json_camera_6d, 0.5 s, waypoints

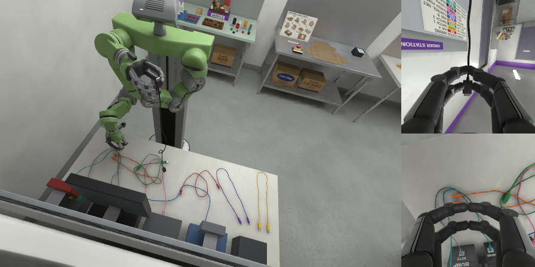R -491 78 1091, -16 61 78, 91 40 -12, 0, tips 19 -7 130, 18 6 130, -18 7 129, -18 -6 130. L -145 -152 602, 72 66 -22, 66 -56 50, 0, tips 19 4 146, 18 -5 147, -18 -15 145, -18 14 146. Base. Camera 1124, 14 -57 -81
{"right": {"position": [-0.491, 0.078, 1.091], "rotation": [0.383, -0.686, 0.619, 0.910, 0.396, -0.124], "gripper": 0.000, "thumb": [0.019, -0.007, 0.130], "index": [0.018, 0.006, 0.130], "middle": [-0.018, 0.007, 0.129], "ring": [-0.018, -0.006, 0.130]}, "left": {"position": [-0.145, -0.152, 0.602], "rotation": [-0.210, 0.506, 0.836, 0.658, -0.560, 0.504], "gripper": 0.000, "thumb": [0.019, 0.004, 0.146], "index": [0.018, -0.005, 0.147], "middle": [-0.018, -0.015, 0.145], "ring": [-0.018, 0.014, 0.146]}, "base": [0.000, 0.000, 0.000]}

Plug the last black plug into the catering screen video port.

{"right": {"position": [-0.491, 0.078, 1.091], "rotation": [0.383, -0.686, 0.619, 0.910, 0.396, -0.124], "gripper": 0.000, "thumb": [0.019, -0.005, 0.129], "index": [0.018, 0.003, 0.129], "middle": [-0.018, 0.005, 0.128], "ring": [-0.018, -0.004, 0.129]}, "left": {"position": [-0.166, -0.159, 0.603], "rotation": [-0.210, 0.506, 0.836, 0.657, -0.560, 0.504], "gripper": 0.000, "thumb": [0.019, -0.034, 0.116], "index": [0.018, 0.046, 0.096], "middle": [-0.018, 0.036, 0.104], "ring": [-0.018, -0.037, 0.102]}, "base": [0.001, 0.021, 0.000]}
